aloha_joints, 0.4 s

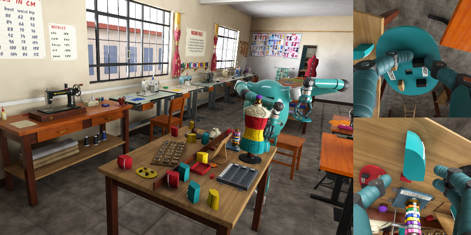R joints 103 1 -79 55 82 -93 48, 462 130 903, 10 -20 -98, 90 44 0, 63, tips 0 -40 145, 12 40 146, -12 39 147. L joints 97 112 -66 141 111 -86 -26, 288 329 1071, 13 2 -99, -20 98 -1, 32, tips 0 26 145, 12 -7 140, -12 -39 147. Torso joints 473. Base. Camera 2274 438 1492, -82 -50 -27, -53 85 5
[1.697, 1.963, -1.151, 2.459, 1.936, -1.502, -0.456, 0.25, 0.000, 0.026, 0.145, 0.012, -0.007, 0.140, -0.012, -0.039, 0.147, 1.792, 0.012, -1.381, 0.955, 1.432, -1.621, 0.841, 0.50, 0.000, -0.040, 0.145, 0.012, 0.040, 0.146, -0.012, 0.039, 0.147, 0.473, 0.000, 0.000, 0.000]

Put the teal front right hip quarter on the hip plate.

[1.697, 1.965, -1.152, 2.459, 1.936, -1.501, -0.457, 0.13, 0.000, 0.000, 0.135, 0.012, -0.006, 0.140, -0.012, 0.003, 0.132, 1.787, -0.009, -1.380, 0.919, 1.424, -1.608, 0.829, 0.50, 0.000, -0.041, 0.145, 0.012, 0.040, 0.146, -0.012, 0.040, 0.147, 0.473, 0.000, 0.000, 0.000]
